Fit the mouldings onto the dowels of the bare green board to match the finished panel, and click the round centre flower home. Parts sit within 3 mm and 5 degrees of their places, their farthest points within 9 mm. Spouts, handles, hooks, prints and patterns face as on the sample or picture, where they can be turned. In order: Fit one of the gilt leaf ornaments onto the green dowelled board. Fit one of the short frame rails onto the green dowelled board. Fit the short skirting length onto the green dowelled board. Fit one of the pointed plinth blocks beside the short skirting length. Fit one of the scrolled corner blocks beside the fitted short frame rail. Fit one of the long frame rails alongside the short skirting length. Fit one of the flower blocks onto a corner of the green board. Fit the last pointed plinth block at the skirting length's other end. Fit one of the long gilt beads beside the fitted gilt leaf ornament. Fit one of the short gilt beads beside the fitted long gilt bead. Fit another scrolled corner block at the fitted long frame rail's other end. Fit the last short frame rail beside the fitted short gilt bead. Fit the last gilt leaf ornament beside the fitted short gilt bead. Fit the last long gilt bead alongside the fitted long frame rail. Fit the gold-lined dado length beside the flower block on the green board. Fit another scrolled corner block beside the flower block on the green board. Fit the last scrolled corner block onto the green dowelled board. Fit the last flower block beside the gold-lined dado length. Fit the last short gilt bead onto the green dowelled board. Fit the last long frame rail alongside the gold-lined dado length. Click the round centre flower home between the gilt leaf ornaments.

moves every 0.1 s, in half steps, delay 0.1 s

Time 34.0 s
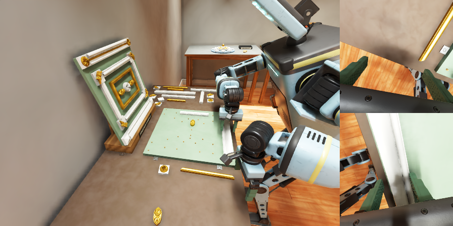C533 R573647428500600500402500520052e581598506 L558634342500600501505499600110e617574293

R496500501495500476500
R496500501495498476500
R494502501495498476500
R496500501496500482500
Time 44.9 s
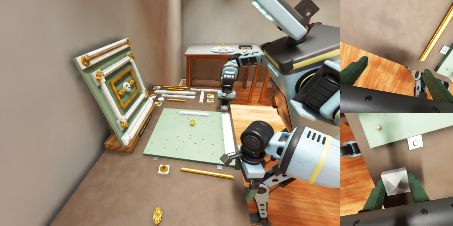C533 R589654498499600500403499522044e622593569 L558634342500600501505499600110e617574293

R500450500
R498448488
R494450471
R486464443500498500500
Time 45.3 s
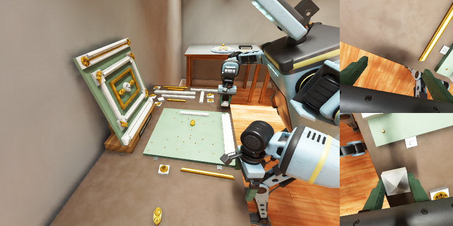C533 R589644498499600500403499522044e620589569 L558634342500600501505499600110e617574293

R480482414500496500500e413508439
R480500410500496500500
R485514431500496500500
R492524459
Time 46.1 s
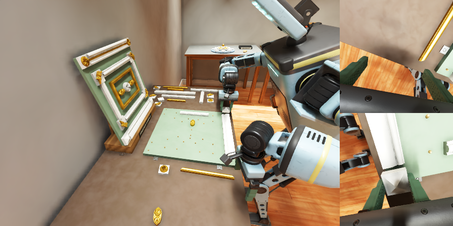C533 R584645477499600500402499519044e601594553 L558634342500600501505499600110e617574293

hold
R500504502
R498508502500500498500
R498510500498500498500
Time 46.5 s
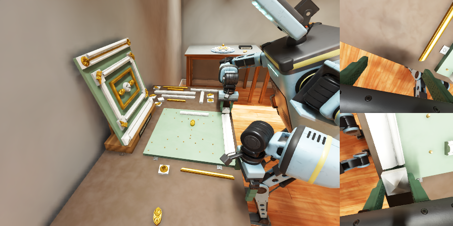C533 R584646477499600500402499519044e601594553 L558634342500600501505499600110e617574293

R498510500
R500512500
R500510498
R499506496
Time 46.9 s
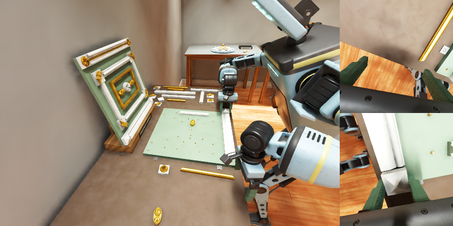C533 R584648477499600499402500519044e602595553 L558634342500600501505499600110e617574293

R499506496
R500508498
R500510500
R500510500
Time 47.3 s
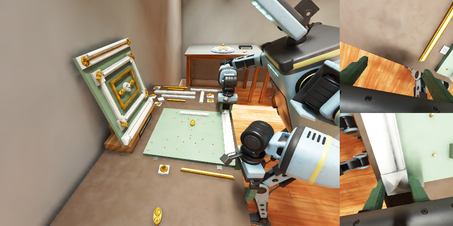C533 R584649476499600499402500519044e602596552 L558634342500600501505499600110e617574293

R500510500
R500516502
R500516502
R500514502
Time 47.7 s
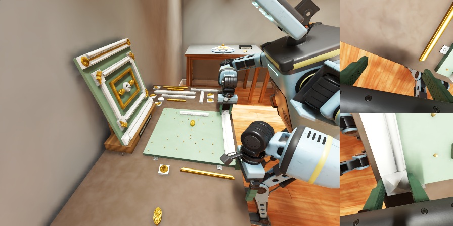C533 R584651476499600499402499519044e602597552 L558634342500600501505499600110e617574293

hold
hold
R500506502
R500502502500500500519
hold
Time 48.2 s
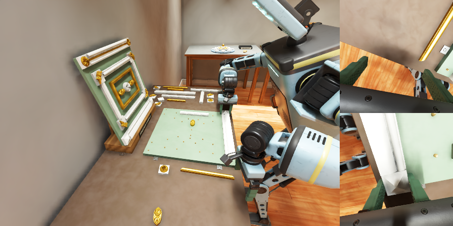C533 R584651476499600499402499519044e602597552 L558635342500600501505499600110e617574293

R500500500
hold
R500496500
R500488500
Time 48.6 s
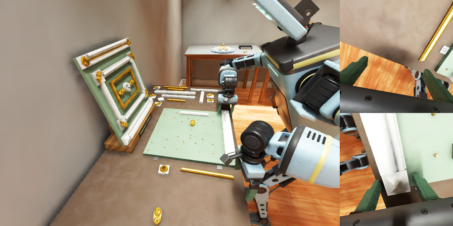C533 R584651476499600499402499519063e602597552 L558634342500600501505499600110e617574293

R500478500
R500468500
R500460502500500500509
R498460516
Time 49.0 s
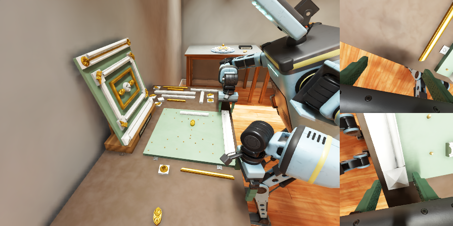C533 R584647476499600499402499519063e602595552 L558634342500600501505499600110e617574293

R495464537
R492472562500498500500
R491478582e556464559
R487486603500498500500e575462567
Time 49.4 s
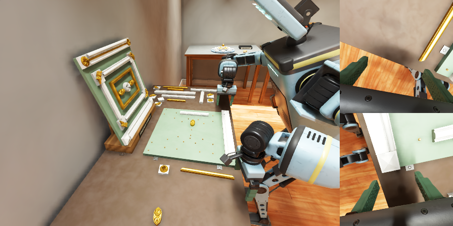C533 R583638486499600499402499518072e606590559 L558634342500600501505499600110e617574293

R485490617e589466565
R484494625500498500500e594470554
R484498625500496500500e591472544
R484504625
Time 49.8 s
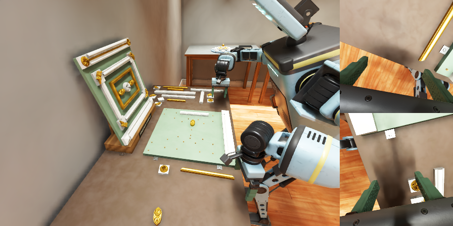C533 R579636512499600499401499517072e624582572 L558634342500600501505499600110e617574293

R484508621502498500500
R486514609502498500500
R488522590
R491530570502498500500
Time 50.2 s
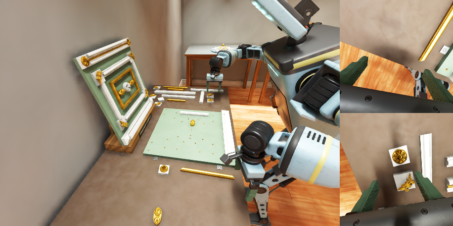C533 R575639536499600500401499515072e640578578 L558634342500600501505499600110e617574293

R494536547
R497538525
R499534506
R500522498
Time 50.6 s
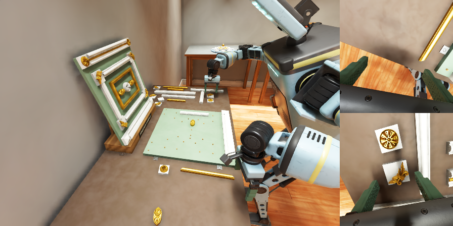C533 R574646545500600500401500515072e643579579 L558634342500600501505499600110e617574293

hold
hold
R500500500
R500502500
R500506500
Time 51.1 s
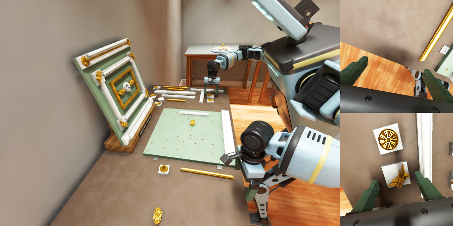C533 R574648545499600500401499515072e643580579 L558634342500600501505499600110e617574293

R500508500498500500500
R500510500
R500510500
R500512500
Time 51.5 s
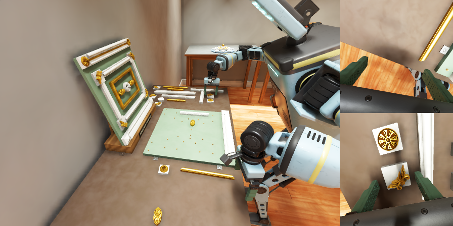C533 R574650545499600499401499515072e643581579 L558634342500600501505499600110e617574293

R498510500
R498510500
R500510500
R500512500
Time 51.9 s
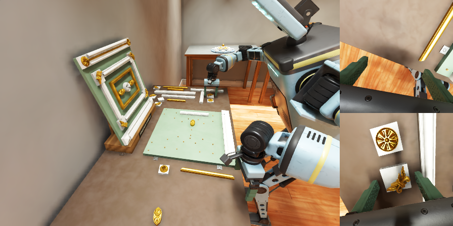C533 R574652545499600500401499515072e643582578 L558634342500600501505499600110e617574293

R500512498
R500510498
R500508500
R500506500
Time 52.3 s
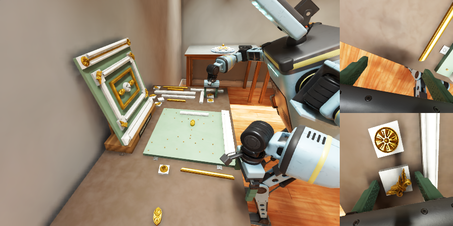C533 R574655544499600499401499514072e642583578 L558634342500600501505499600110e617574293

hold
hold
hold
R500500500500500500471
hold
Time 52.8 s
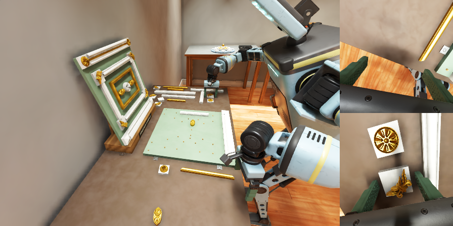C533 R574655544499600499401499514071e642583578 L558634342500600501505499600110e617574293

hold
hold
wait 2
R500492500e500490502
R500478500
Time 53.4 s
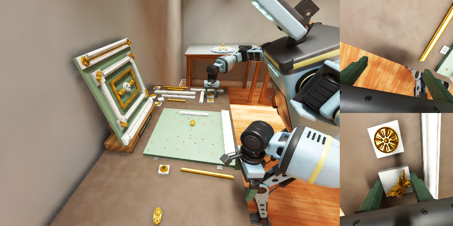C533 R574655544499600499401499514053e642583578 L558634342500600501505499600110e617574293

R500462500
R500450500
R499446492500506500500
R497450476500514500500
